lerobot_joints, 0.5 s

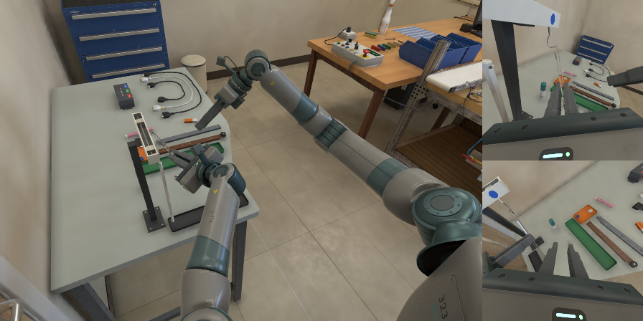R joints 55 60 -16 91 -105 91 21, 693 -528 241, 61 24 -76, -2 -95 -31, 26. L joints 81 -19 -85 66 15 -55 -86, 736 -398 204, 80 -52 -32, -40 -84 36, 8. Torso joints 572. Camera 405 175 772, 16 -72 -67, -97 -24 3
{"right_j1.pos": 55.5, "right_j2.pos": 60.1, "right_j3.pos": -15.9, "right_j4.pos": 90.5, "right_j5.pos": -105.0, "right_j6.pos": 90.9, "right_j7.pos": 20.8, "right_grip.pos": 20, "left_j1.pos": 81.5, "left_j2.pos": -19.0, "left_j3.pos": -84.7, "left_j4.pos": 66.0, "left_j5.pos": 14.7, "left_j6.pos": -55.2, "left_j7.pos": -86.1, "left_grip.pos": 6, "t1.pos": 571.7}

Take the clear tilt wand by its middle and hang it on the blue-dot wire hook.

{"right_j1.pos": 55.5, "right_j2.pos": 60.1, "right_j3.pos": -15.9, "right_j4.pos": 90.6, "right_j5.pos": -105.0, "right_j6.pos": 90.9, "right_j7.pos": 20.8, "right_grip.pos": 20, "left_j1.pos": 81.4, "left_j2.pos": -18.5, "left_j3.pos": -84.9, "left_j4.pos": 65.5, "left_j5.pos": 15.0, "left_j6.pos": -54.4, "left_j7.pos": -86.7, "left_grip.pos": 0, "t1.pos": 571.7}
